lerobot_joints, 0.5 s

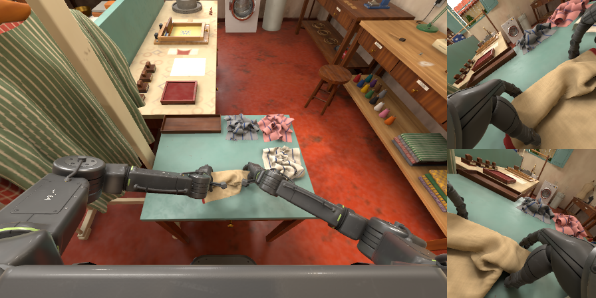R joints 21 36 -60 98 7 -48 75, 464 -97 814, 2 30 -96, 100 -5 0, 64, tips 13 4 106, 19 80 106, 6 83 105, -8 34 53, -18 33 48. L joints 56 28 -108 98 10 -64 111, 450 55 814, 1 -12 -99, -99 -10 0, 76, tips 12 4 105, 20 -83 106, 6 -86 105, -8 -33 55, -18 -33 50. Torso joints 839. Base. Head 0 54. Camera 126 0 1498, 58 0 -82, 0 -100 0
{"right_j1.pos": 20.5, "right_j2.pos": 35.7, "right_j3.pos": -60.0, "right_j4.pos": 98.3, "right_j5.pos": 6.6, "right_j6.pos": -47.8, "right_j7.pos": 74.8, "right_grip.pos": 80, "right_thumb_x.pos": 13.0, "right_thumb_y.pos": 4.2, "right_thumb_z.pos": 106.2, "right_index_x.pos": 19.4, "right_index_y.pos": 79.6, "right_index_z.pos": 106.4, "right_middle_x.pos": 5.7, "right_middle_y.pos": 82.8, "right_middle_z.pos": 105.0, "right_ring_x.pos": -8.4, "right_ring_y.pos": 33.7, "right_ring_z.pos": 52.6, "right_little_x.pos": -17.6, "right_little_y.pos": 32.9, "right_little_z.pos": 47.7, "left_j1.pos": 55.9, "left_j2.pos": 28.1, "left_j3.pos": -108.1, "left_j4.pos": 98.0, "left_j5.pos": 9.7, "left_j6.pos": -64.1, "left_j7.pos": 111.1, "left_grip.pos": 94, "left_thumb_x.pos": 12.4, "left_thumb_y.pos": 3.8, "left_thumb_z.pos": 104.8, "left_index_x.pos": 20.1, "left_index_y.pos": -82.6, "left_index_z.pos": 105.5, "left_middle_x.pos": 5.5, "left_middle_y.pos": -86.3, "left_middle_z.pos": 105.4, "left_ring_x.pos": -8.0, "left_ring_y.pos": -33.4, "left_ring_z.pos": 55.1, "left_little_x.pos": -18.2, "left_little_y.pos": -32.5, "left_little_z.pos": 49.9, "t1.pos": 838.6, "forward.pos": 0.0, "left.pos": 0.0, "turn_left.pos": 0.0, "pan.pos": 0.0, "tilt.pos": 54.5}

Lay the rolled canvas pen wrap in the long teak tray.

{"right_j1.pos": 20.6, "right_j2.pos": 35.6, "right_j3.pos": -60.1, "right_j4.pos": 98.1, "right_j5.pos": 7.0, "right_j6.pos": -48.1, "right_j7.pos": 74.7, "right_grip.pos": 75, "right_thumb_x.pos": 13.1, "right_thumb_y.pos": 6.3, "right_thumb_z.pos": 106.2, "right_index_x.pos": 19.3, "right_index_y.pos": 77.7, "right_index_z.pos": 106.4, "right_middle_x.pos": 5.3, "right_middle_y.pos": 79.5, "right_middle_z.pos": 105.2, "right_ring_x.pos": -8.3, "right_ring_y.pos": 33.6, "right_ring_z.pos": 49.4, "right_little_x.pos": -17.7, "right_little_y.pos": 34.2, "right_little_z.pos": 44.0, "left_j1.pos": 55.5, "left_j2.pos": 28.4, "left_j3.pos": -108.1, "left_j4.pos": 98.9, "left_j5.pos": 9.2, "left_j6.pos": -64.8, "left_j7.pos": 111.3, "left_grip.pos": 79, "left_thumb_x.pos": 12.5, "left_thumb_y.pos": -1.7, "left_thumb_z.pos": 104.9, "left_index_x.pos": 20.1, "left_index_y.pos": -77.2, "left_index_z.pos": 105.7, "left_middle_x.pos": 5.5, "left_middle_y.pos": -77.3, "left_middle_z.pos": 105.4, "left_ring_x.pos": -8.0, "left_ring_y.pos": -33.4, "left_ring_z.pos": 55.2, "left_little_x.pos": -18.1, "left_little_y.pos": -33.0, "left_little_z.pos": 49.6, "t1.pos": 838.5, "forward.pos": -0.1, "left.pos": 0.1, "turn_left.pos": 0.0, "pan.pos": 0.1, "tilt.pos": 54.4}
